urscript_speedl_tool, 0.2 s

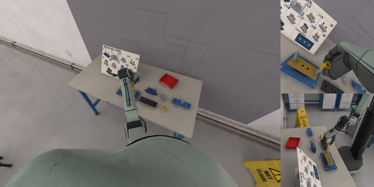R -63 731 633, 0 100 1, 43 -1 90, 18, tips 19 37 149, 31 74 150, 8 76 150, -13 50 68. Base. Camera 1713, 0 81 59, 100 0 0

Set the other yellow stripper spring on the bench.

speedl(in_tool([-0.027, 0.001, -0.113, 0.00, 0.00, 0.00]), a=5)
rq_move(247)
set_thumb([0.000, 0.000, 0.000])
set_index([0.000, 0.000, 0.000])
set_middle([0.000, 0.000, 0.000])
set_ring([-0.005, 0.004, -0.003])
set_base([0.000, 0.000, 0.00])
